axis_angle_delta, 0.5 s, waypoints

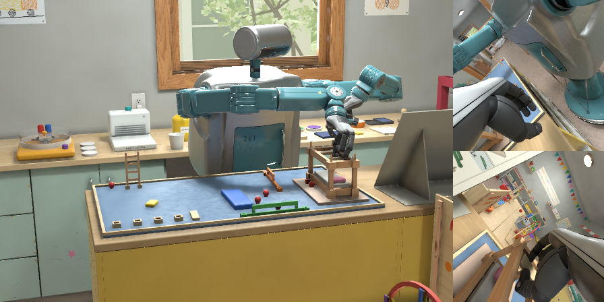R 633 32 119, 21 -33 -92, 95 -16 28, 7, tips 18 31 107, 18 62 108, 6 44 65. L 338 223 121, 0 0 -100, 23 97 0, 22, tips 15 -28 124, 23 -65 125, 6 -65 125. Base. Camera 2159 -974 591, -89 38 -24, 39 92 -1

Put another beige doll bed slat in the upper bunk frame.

right position: 0.0 0.0 -0.4; rotation: -0.97 0.23 -0.02 3.7; gripper: 0.4; thumb: 0.0 0.2 -0.1; index: 0.0 -0.3 -0.1; middle: 0.0 0.0 0.0
left position: 0.0 0.0 0.0; gripper: 2.2; thumb: 0.0 0.0 0.0; index: 0.0 0.1 0.1; middle: 0.0 0.0 0.0
base: 0.0 0.0 0.0
